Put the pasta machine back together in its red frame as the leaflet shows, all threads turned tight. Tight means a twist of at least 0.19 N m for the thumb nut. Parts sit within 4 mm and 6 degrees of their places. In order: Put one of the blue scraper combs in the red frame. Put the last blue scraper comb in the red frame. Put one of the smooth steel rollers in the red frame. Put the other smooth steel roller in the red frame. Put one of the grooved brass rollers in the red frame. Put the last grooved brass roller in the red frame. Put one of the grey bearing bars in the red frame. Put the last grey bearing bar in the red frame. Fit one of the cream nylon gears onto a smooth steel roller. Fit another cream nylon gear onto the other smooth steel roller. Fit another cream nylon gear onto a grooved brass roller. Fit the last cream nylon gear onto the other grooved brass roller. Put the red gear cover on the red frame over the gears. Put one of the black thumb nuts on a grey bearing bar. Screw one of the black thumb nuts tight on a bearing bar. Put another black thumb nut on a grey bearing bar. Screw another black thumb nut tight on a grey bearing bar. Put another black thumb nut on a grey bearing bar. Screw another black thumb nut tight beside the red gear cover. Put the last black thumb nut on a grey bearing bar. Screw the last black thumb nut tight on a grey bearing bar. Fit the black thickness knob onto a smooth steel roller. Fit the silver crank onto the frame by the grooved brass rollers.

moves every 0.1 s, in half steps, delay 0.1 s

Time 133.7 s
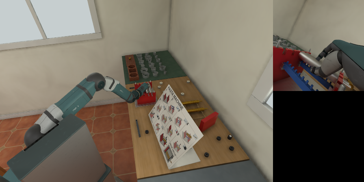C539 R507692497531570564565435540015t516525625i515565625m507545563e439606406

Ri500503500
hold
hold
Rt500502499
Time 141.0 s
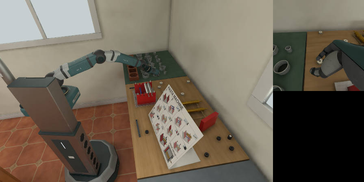C539 R535691547509580559593515466017t515525624i515569625m506544574e427610490

B564495420
B562495422
B560495425
B557496430
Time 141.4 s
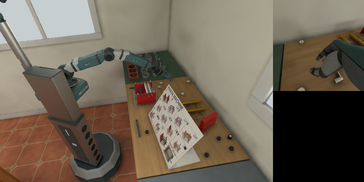C539 R561691526522580555582515445017t515525624i515569625m506544574e442610497

R500500500 B554496434
B550496437
B546496442
B542497448
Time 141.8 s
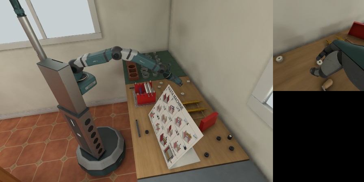C539 R578691505533580550569515430017t515525624i515569625m506544574e457610500

B538497454
R499500502 B534498460
B530498467
B525499473
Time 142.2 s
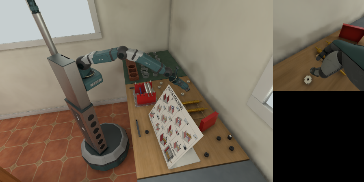C539 R587692487540580545559515421017t515525624i515569625m506544574e467610499

R500498500 B520499479
B515499485
R499498502 B509499490
B504499495
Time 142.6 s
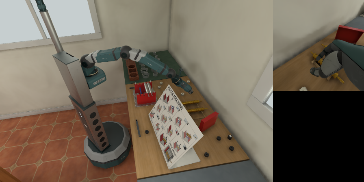C539 R592691480542580542554515417017t515525624i515569625m506544574e473610500

hold
hold
hold
hold
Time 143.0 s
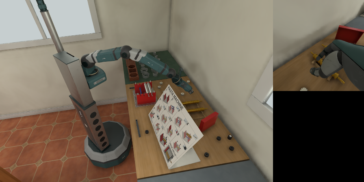C539 R592691481542580542554515417017t515525624i515569625m506544574e474610500

hold
hold
hold
hold
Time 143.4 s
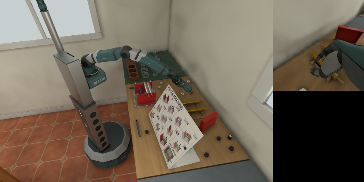C539 R592691480543580542553515417017t515525624i515569625m506544574e474610500

hold
R503510484500502500500t500499500i500501500 B500500500
R508520467500504500500
R511526455501506498500
R512528452501508498500
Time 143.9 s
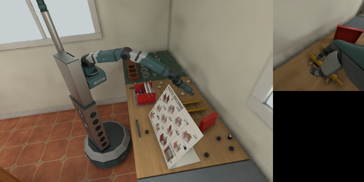C539 R592693476543580541552516416017t515524624i515570625m506544574e474613498

R509526457
R507520462500506500500
R504510478
R500504492
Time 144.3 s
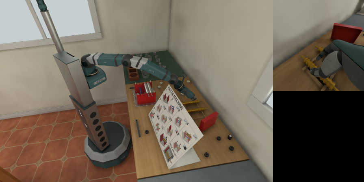C539 R595698468545580540548516414018t515524624i515570625m506544574e475625495

hold
hold
R496524501501502498500
R489548503
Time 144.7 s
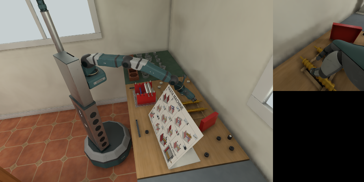C539 R595699467545580540548516414018t515524624i515570625m506544574e475626494

R490552505501502498500
R494540505
R496532505501500498500
R497524503
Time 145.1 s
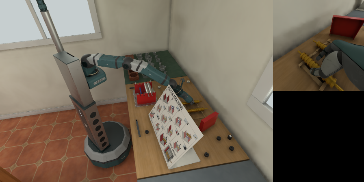C539 R593708467547579540547516413018t515524624i515570625m506544574e475630494

R498514501
R500504500
hold
hold
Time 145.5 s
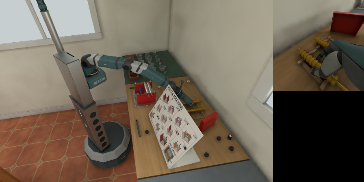C539 R593712468547579540547515413018t515524624i515570625m506544574e475632495

Rt500505500i500495500
hold
Rt500502500i500495500
Rt500503499i500497499
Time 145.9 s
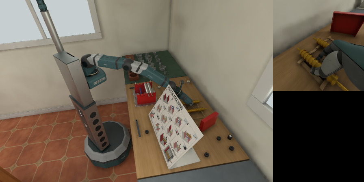C539 R593712468547579540547515413013t515526624i515566625m506544573e475632495

Rt501511497i501489497m500500498
Rt502519494i503483494m500500497
Rt502522494i503481494m500500497
Ri503481494m500500497
R500496500m500500497
R501486498m500500497
R503474497m500500497
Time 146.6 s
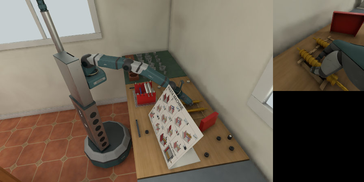C539 R593712468547579540547516413012t516528624i515565625m507544570e475632495

R503462497
R501456496499500502500t503519494m500500497
R502450494
R502456494m500500497
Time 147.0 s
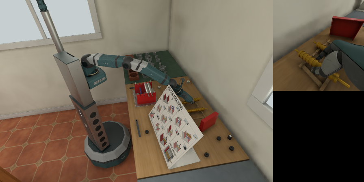C539 R593705467547579540547515413011t514529624i515566625m507544567e475627494

R501472496
hold
Rt504519494m500501498
hold
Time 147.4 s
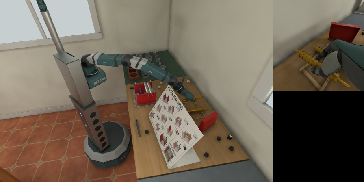C539 R594699466547579540547516413011t514529624i515566625m507544564e474623494

R500492500
R500470500
R500444500
R498426501
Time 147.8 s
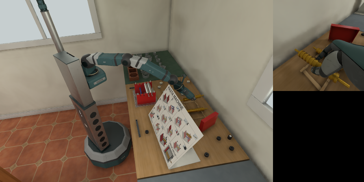C539 R594695466547579539547516413012t514529624i515566625m507545562e474622494

R498426501
R500452500
R500482500
hold
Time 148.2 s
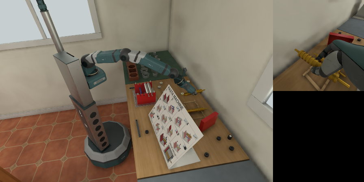C539 R594684466547579539547516413012t514529624i515566625m507545562e473612495

hold
Rt505519494
B498500503
B494500509
B488500515
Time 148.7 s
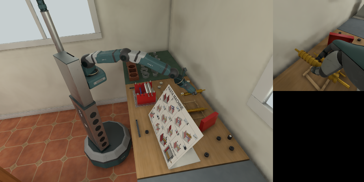C539 R594684467546579540548516413012t515529624i515566625m507545562e472612495

B483500521
R498496499 B479500526
R499498502 B475499532
B471499539
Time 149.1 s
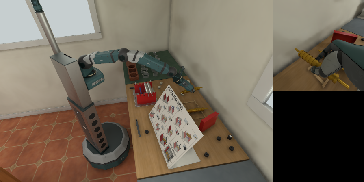C539 R592684475544579543553516416012t515529624i515566625m507545562e469612496

B466499544
R498496499 B462499549
R500498500500498500500 B458498556
R499498502 B455498562
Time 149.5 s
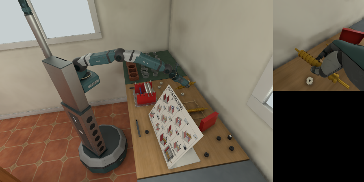C539 R585684492538579548563516424012t515529624i515566625m507545562e461612496

B451497566
B449497569
B445496573
R500498500 B443496576
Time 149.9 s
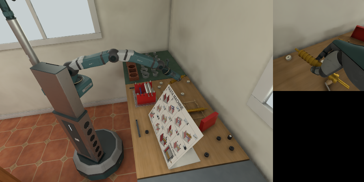C539 R569684519527579555578515440012t515529624i515566625m507545562e445612496

R499498501 B441496580
B440495582
B437495585
B436495585
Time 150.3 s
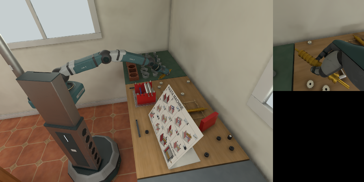C539 R549684540515579559589515457012t515529624i515566625m507545562e434612493

B435495586
R500498500 B436494587
B435494587
B435494585
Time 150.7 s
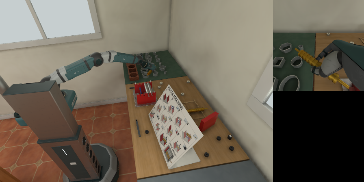C539 R519684560499579561597515481012t515529624i515566625m507545562e420612485

B436494584
B437494584
B438495582
B440495579
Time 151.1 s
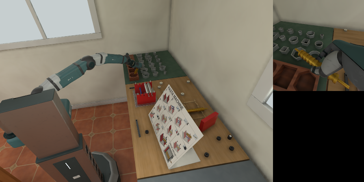C539 R484684572484579559599515507012t515529624i515566625m507545562e408612474

B442495577
B445495573
B447496569
B450496564
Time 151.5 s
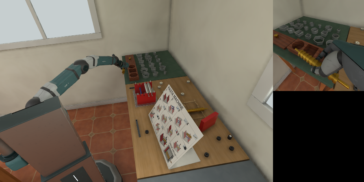C539 R451684574470579553594515530012t515529624i515566625m507545562e400612461

B453497560
R500498500 B457497555
R502500500500500500500 B461497549
B464498545
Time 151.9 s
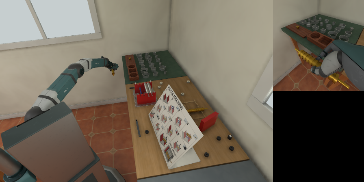C539 R425684570461579547587515547012t515529624i515566625m507545562e396612450

B468498537
R503496499 B473499532
B477499526
B482499520
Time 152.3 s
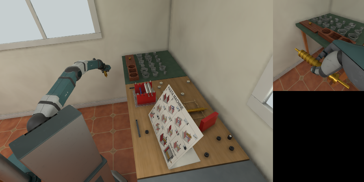C539 R407684565455579541580515558012t515529624i515566625m507545562e394612441

R500500500 B486499515
R503500499 B491499510
B496499505
hold
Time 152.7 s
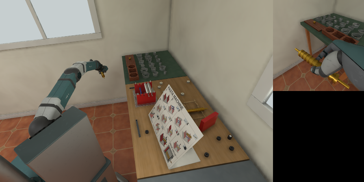C539 R402684562453579539577515562012t515529624i515566625m507545562e395613438

hold
hold
hold
hold
